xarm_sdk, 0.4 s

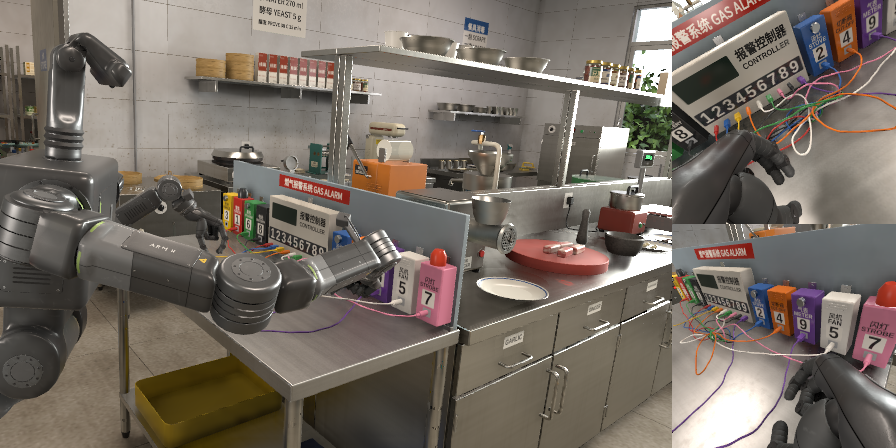R 580 18 131, -48 47 -74, 71 71 -1, 14, tips 17 27 106, 17 67 108, 6 43 74, -10 40 66, -22 39 59. L 311 481 96, 11 -19 -98, -93 -37 -4, 25, tips 15 -27 124, 24 -67 125, 6 -67 125, -10 -40 66, -21 -39 60. Base. Camera 288 -1064 526, 24 95 -21, 97 -24 6
right.set_servo_cartesian([580.5, 18.3, 131.0, -179.3, -42.2, 134.6])
right.set_gripper_position(120)
right.move_thumb(17.5, 26.6, 106.1)
right.move_index(17.5, 67.0, 108.0)
right.move_middle(6.2, 43.2, 74.0)
right.move_ring(-10.2, 40.3, 66.1)
right.move_little(-21.6, 38.7, 59.3)
left.set_servo_cartesian([310.7, 481.4, 95.8, -177.8, -12.4, -68.9])
left.set_gripper_position(221)
left.move_thumb(14.8, -26.7, 124.4)
left.move_index(23.9, -66.8, 125.1)
left.move_middle(6.1, -66.6, 125.3)
left.move_ring(-9.7, -39.8, 65.7)
left.move_little(-21.4, -38.6, 59.7)
base.move(0.0, 0.0, 0.0)

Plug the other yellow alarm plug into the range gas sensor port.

right.set_servo_cartesian([571.1, 17.3, 136.6, -179.8, -41.9, 134.9])
right.set_gripper_position(119)
right.move_thumb(17.4, 26.4, 106.1)
right.move_index(17.4, 67.0, 107.9)
right.move_middle(6.2, 43.2, 74.1)
right.move_ring(-10.3, 39.9, 65.4)
right.move_little(-21.2, 38.8, 59.4)
left.set_servo_cartesian([302.3, 480.9, 99.0, -177.2, -12.6, -69.0])
left.set_gripper_position(223)
left.move_thumb(14.7, -26.8, 123.6)
left.move_middle(6.4, -67.1, 125.1)
left.move_ring(-9.7, -39.8, 65.6)
left.move_little(-21.2, -38.6, 59.8)
base.move(-75.6, -1.4, -0.1)
